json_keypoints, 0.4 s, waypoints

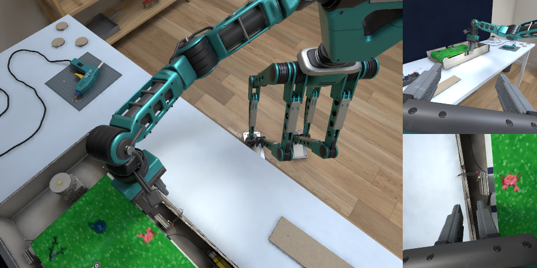R 470 -603 90, 22 19 -96, 74 -67 4, 26. L 458 44 250, 2 -100 -7, -98 0 -22, 94. Camera 591 -494 634, -46 1 -89, 6 100 -2
{"right": {"points": [443.3, -626.1, 204.7, 452.5, -587.2, 89.2, 487.1, -618.3, 90.9]}, "left": {"points": [455.5, 163.9, 258.5, 402.3, 44.0, 237.6, 513.6, 44.5, 262.6]}}

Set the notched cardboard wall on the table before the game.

{"right": {"points": [440.4, -624.9, 187.5, 449.8, -586.2, 72.0, 484.3, -617.2, 73.7]}, "left": {"points": [455.5, 164.0, 258.5, 402.2, 44.1, 237.6, 513.5, 44.5, 262.6]}}
